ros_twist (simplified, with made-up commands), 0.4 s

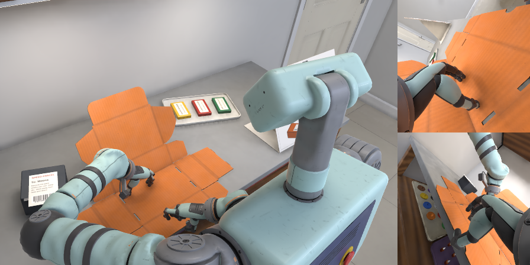R 322 32 825, 31 21 -93, 76 53 37, 31, tips 13 9 91, 13 70 91, 6 37 62. L 504 35 815, 16 -1 -99, 4 100 0, 59, tips 13 -3 105, 16 -75 105, 3 -75 105. Base. Camera -118 450 1669, 54 -56 -63, -66 -75 10

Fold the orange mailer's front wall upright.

right_twist: {linear: {x: 0.003, y: -0.004, z: -0.001}, angular: {x: 0.00, y: 0.00, z: 0.00}}
right_gripper: {position: 0.032}
right_thumb: {thumb_x: 0.000, thumb_y: 0.000, thumb_z: 0.000}
right_index: {index_x: 0.000, index_y: 0.000, index_z: 0.000}
right_middle: {middle_x: 0.000, middle_y: 0.000, middle_z: 0.000}
left_twist: {linear: {x: 0.000, y: 0.000, z: -0.001}, angular: {x: 0.00, y: 0.00, z: 0.00}}
left_gripper: {position: 0.061}
left_thumb: {thumb_x: 0.000, thumb_y: 0.000, thumb_z: 0.000}
left_index: {index_x: 0.003, index_y: -0.002, index_z: -0.002}
left_middle: {middle_x: 0.000, middle_y: 0.000, middle_z: 0.000}
cmd_vel: {linear: {x: 0.000, y: 0.000}, angular: {z: 0.000}}
